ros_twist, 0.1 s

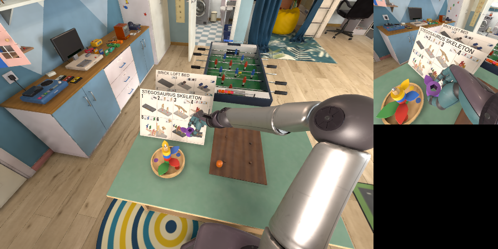R 489 337 214, -28 41 -87, 83 56 0, 22, tips 15 21 124, 15 72 125, 7 45 63, -10 42 56, -22 42 51. Base. Camera 5 171 811, 63 24 -74, 36 -93 0

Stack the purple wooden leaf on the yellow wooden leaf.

twist: {linear: {x: -0.145, y: 0.162, z: -0.001}, angular: {x: 0.01, y: 0.00, z: 0.58}}
gripper: {position: 0.007}
thumb: {thumb_x: 0.000, thumb_y: 0.000, thumb_z: 0.000}
index: {index_x: 0.000, index_y: 0.000, index_z: 0.000}
middle: {middle_x: 0.000, middle_y: 0.000, middle_z: 0.000}
ring: {ring_x: 0.000, ring_y: 0.000, ring_z: 0.000}
little: {little_x: 0.000, little_y: 0.000, little_z: 0.000}
cmd_vel: {linear: {x: 0.000, y: 0.000}, angular: {z: 0.00}}
